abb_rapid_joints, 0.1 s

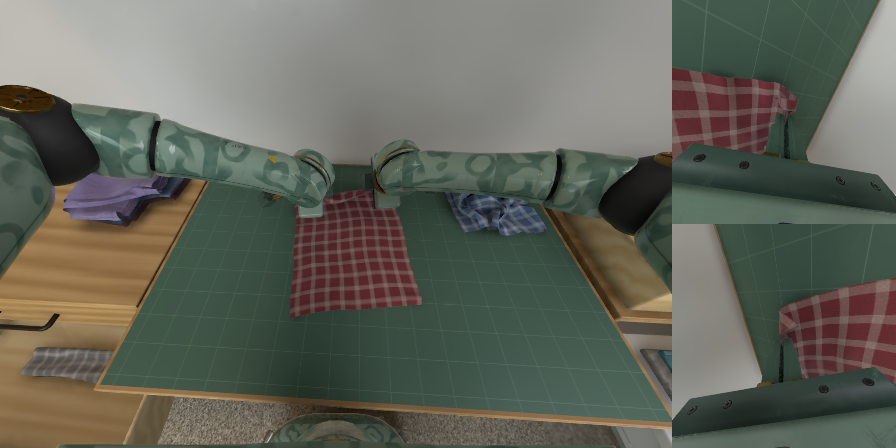R joints 92 27 -99 95 65 -77 9, 631 -97 849, 61 5 -79, -79 -6 -61, 2. L joints 105 15 -116 95 72 -78 32, 606 58 847, 60 5 -80, 79 5 61, 3. Torso joints 253. Base. Head 0 52. Camera 178 0 1280, 62 0 -78, 0 -100 0
T_ROB_R: MoveAbsJ [92.2,27.3,-98.6,94.8,64.6,-76.9,8.9], vmax, fine, tool0;
T_ROB_R: g_MoveTo 2.2;
T_ROB_L: MoveAbsJ [104.9,15.0,-116.2,94.6,72.1,-77.6,32.3], vmax, fine, tool0;
T_ROB_L: g_MoveTo 3.1;
Set_torso [252.7];
Set_base [0.0,0.0,0.0];
Set_head [0.1,51.6];

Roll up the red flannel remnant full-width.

T_ROB_R: MoveAbsJ [93.0,23.7,-98.2,85.2,76.4,-75.6,-0.9], vmax, fine, tool0;
T_ROB_R: g_MoveTo 0.0;
T_ROB_L: MoveAbsJ [103.4,13.7,-114.1,85.6,82.4,-73.7,19.2], vmax, fine, tool0;
T_ROB_L: g_MoveTo 5.5;
Set_head [0.1,51.7];
